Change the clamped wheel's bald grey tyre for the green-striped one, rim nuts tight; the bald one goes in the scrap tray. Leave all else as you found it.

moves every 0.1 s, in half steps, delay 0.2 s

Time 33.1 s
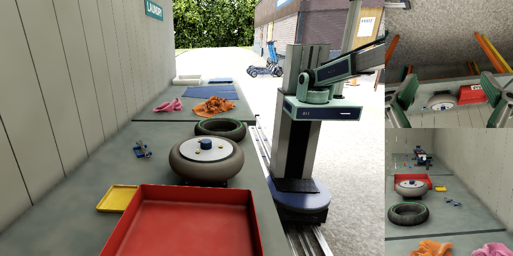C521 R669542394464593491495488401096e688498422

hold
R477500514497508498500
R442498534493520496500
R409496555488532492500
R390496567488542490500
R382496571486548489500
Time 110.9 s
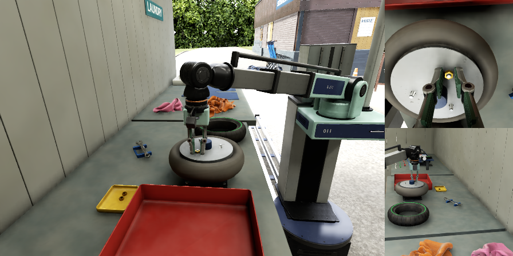C521 R502575405500600500403500524019e523522417

R500500500500648500500
R500500500500650500500
R500500500500650500500
R500500500500648500500
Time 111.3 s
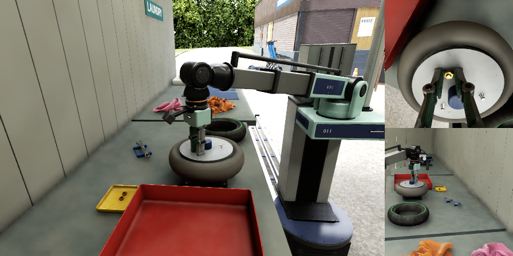C521 R502575405500600500444500583019e523522417

R500500500500648500500
R500500500499648502500
R500500500499648502500
R500500500499648502500
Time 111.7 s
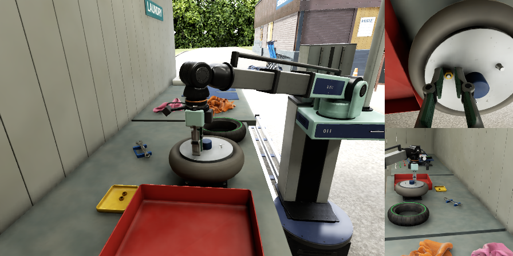C521 R502575405500600501535499594019e523522417

R500500500500648500500
R500500500498644499500
R500500500500622500500
R500500500500592500481
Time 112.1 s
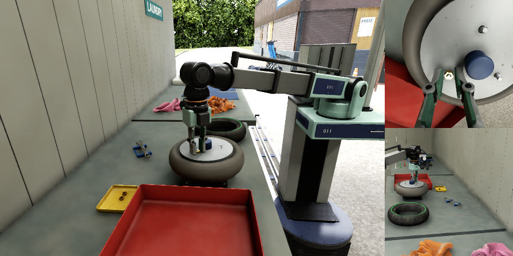C521 R502575405500600500593500537019e523522417

hold
R500500500500514500500
R500500500500458500500
R500500500500412500500
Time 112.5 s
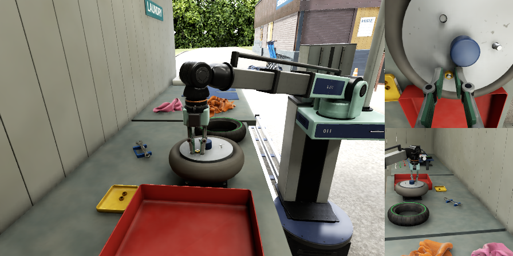C521 R502575405500600500599500483019e523522417

R500500500500378500500
R500500500500366500500
R500500500500360500500
R500500500500358500500
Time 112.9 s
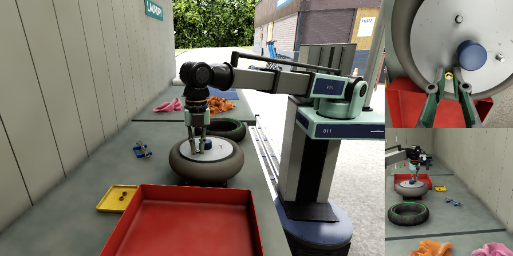C521 R502575405500600500599500517013e523522417

R500500500500358500500
R500500500500358500500
R500500500500358500500
R500500500500358500500
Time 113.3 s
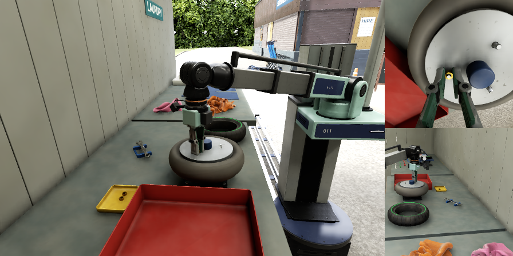C521 R502575405500600500557500582012e523522417

R500500500500360500500
R500500500500360500500
R500500500500358500500
R500500500500358500500
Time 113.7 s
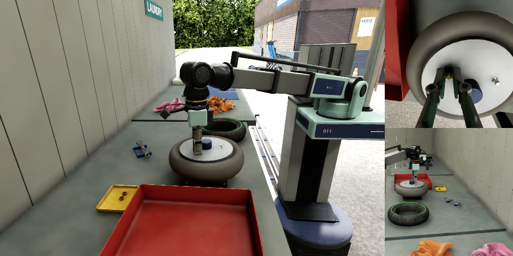C521 R502575405500600500481500598012e523522417

R500500500502358501500
R500500500502358501500
R500500500500358500500
R500500500500358500500
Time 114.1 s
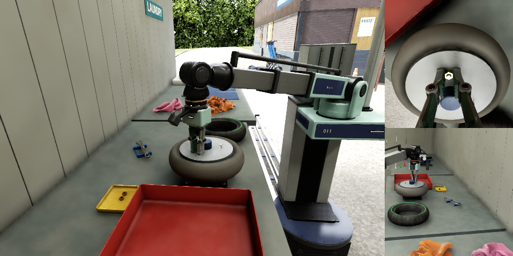C521 R502575405500600500417500555012e523522417

R500500500500358500500
R500500500502358501500
R500500500500358500500
R500500500500360500500
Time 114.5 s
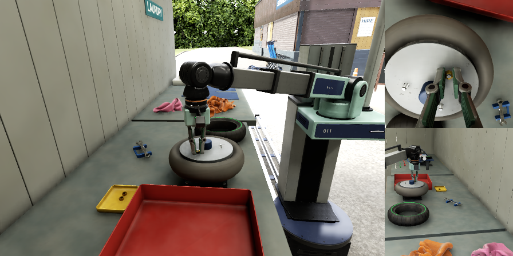C521 R502575405500600500402500478012e523522417

R500500500500360500500
R500500500500358500500
R500500500500358500500
R500502500500366500500
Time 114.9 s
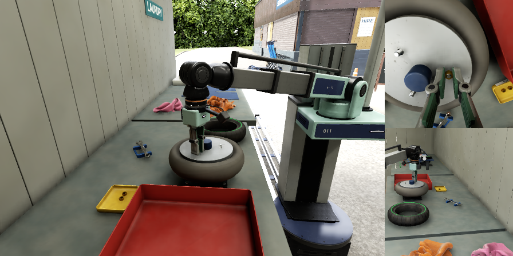C521 R502575405500600500447500415012e523522417

R500502500500402500500
hold
hold
hold
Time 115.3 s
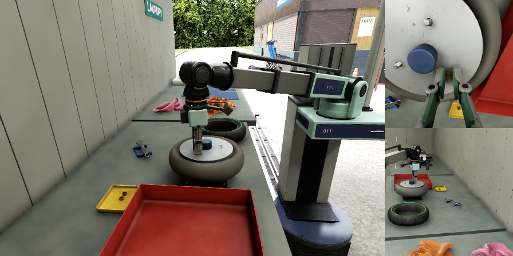C521 R502575405500600500518500402012e523522417

hold
hold
R500502500500502500510
R500502500500504500507
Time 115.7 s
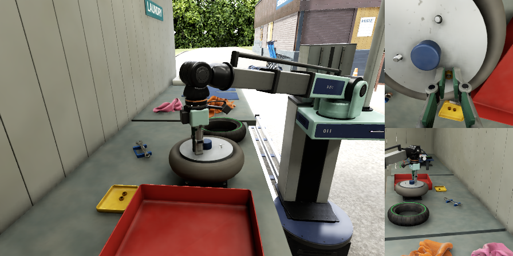C521 R502575405500600500527500404012e523522417

R500502500500506500500
R500500500500514500500
R500500500500550500500
R500500500500590500500
R500500500500622500500
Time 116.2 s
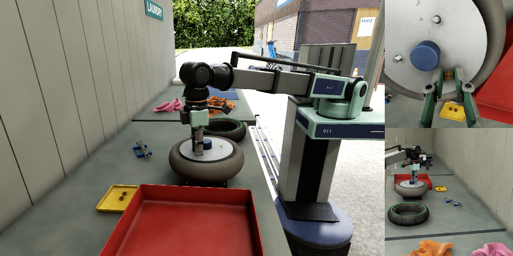C521 R502575405500600500525500403019e523522417

R500500500500636500500
R500500500500640500500
R500500500500642500500
R500500500500642500500
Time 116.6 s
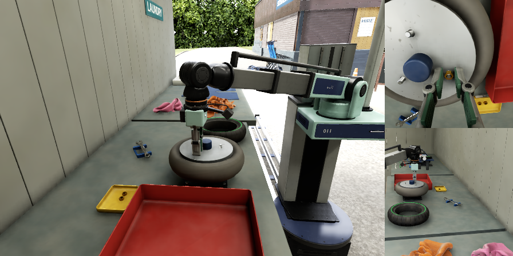C521 R502575405500600500477500403019e523522417

R500500500500642500500
R500500500500642500500
R500500500500642500500
R500500500500642500500
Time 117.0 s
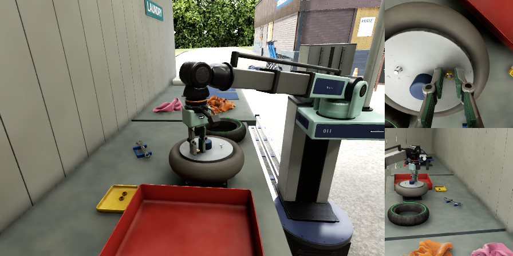C521 R502575405500600500409500458019e523522417

R500500500500642500500
R500500500500642500500
R500500500500642500500
R500500500500642500500
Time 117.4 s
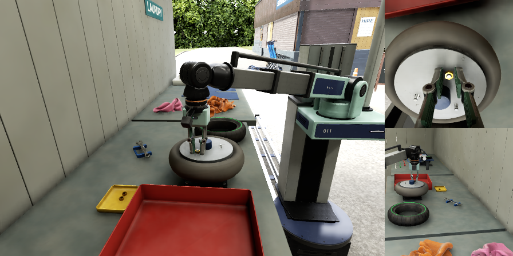C521 R502575405500600500403500526019e523522417

R500500500500642500500
R500500500500642500500
R500500500500642500500
R500500500500642500500
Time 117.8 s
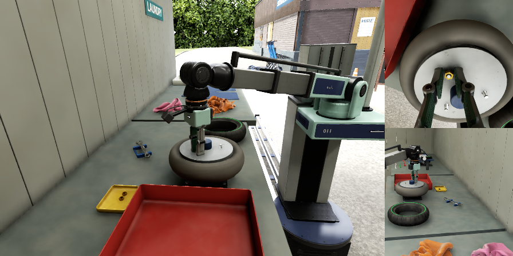C521 R502575405500600500461500592019e523522417

R500498500500638500500
R500496500500614500500
R500494500500582500481
R500496500500546500500
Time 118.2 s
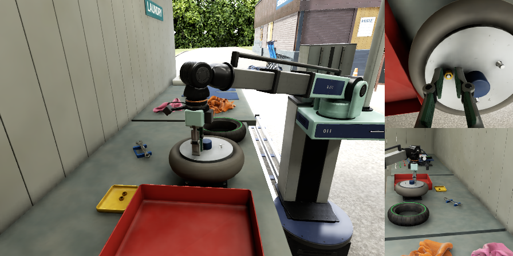C521 R502575405500600500529500596019e523522417

R500498500500518500500
hold
R500498500500488500500
R500498500500452500500
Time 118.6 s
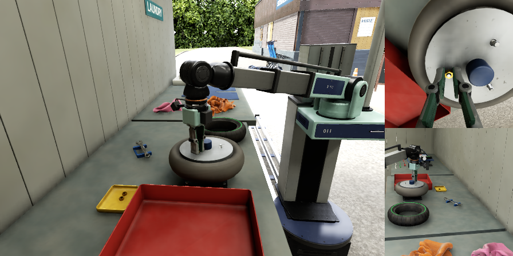C521 R502574405500600500568500573013e523522417

R500498500500410500500
R500498500500378500500
R500500500500364500500
R500500500500358500500
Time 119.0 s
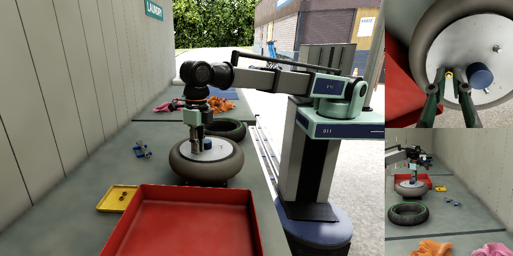C521 R502574405500600500551500586012e523522417

R500500500500358500500
R500500500500358500500
R500500500500358500500
R500500500500356500500
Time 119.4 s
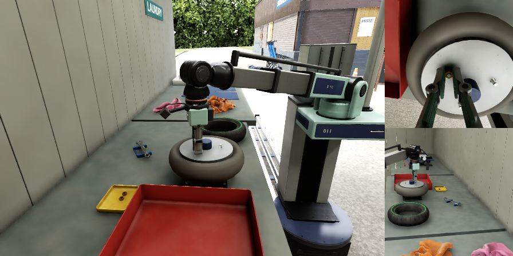C521 R502574405500600500476500597012e523522417

R500500500500356500500
R500500500500356500500
R500500500500358500500
R500500500500358500500
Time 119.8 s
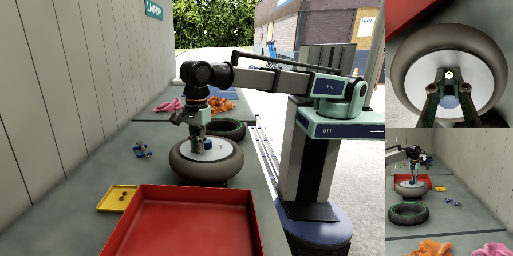C521 R502574405500600500413500550012e523522417

R500500500500358500500
R500500500500358500500
R500500500500364500500
R500498500500402500500
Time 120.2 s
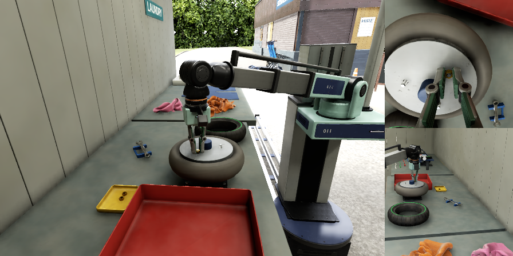C521 R502574405500600500404500472012e523522417

R500496500500444500500
R500492500
R500492500
R500494500
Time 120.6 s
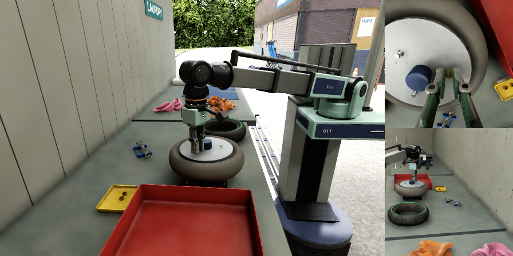C521 R502574405500600500437500422012e523521417

hold
hold
hold
R500484500500504500500
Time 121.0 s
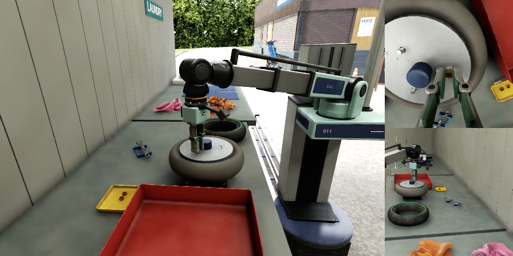C521 R502573405500600500440500420012e523520417

R498466499500508500500
R487448494500520500500
R468446486500530500500
R436470470500542500500
R407500459500548500500
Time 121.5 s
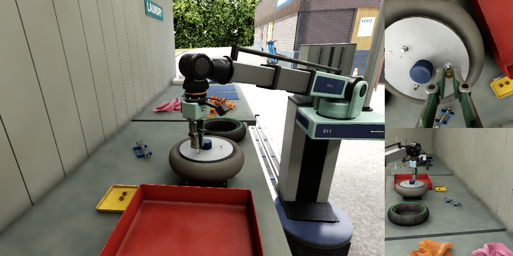C521 R502570405500600500437500422012e523517417

R386528447500554500500
R378538445500556500500
R377540444500558500500
R377542444500558500500
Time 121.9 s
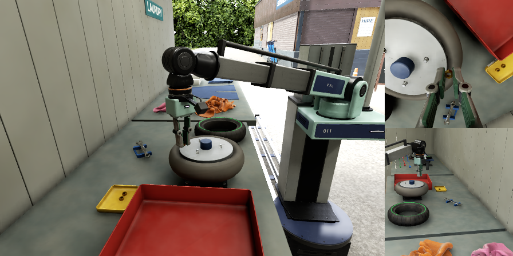C521 R489566399500600500419500442012e510514411

R377542444500558500500
R378542445501560503500
R378546445501562503500
R383550448499562502500
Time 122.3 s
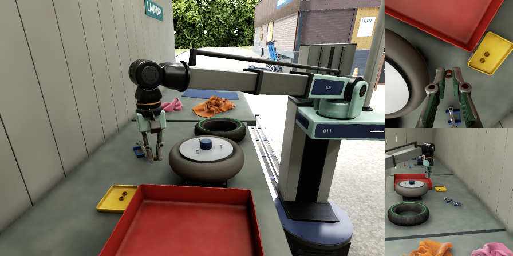C521 R468573390501600500404501471012e490520402

R401556455500550500500
R425558465500534500500
R455542478
hold
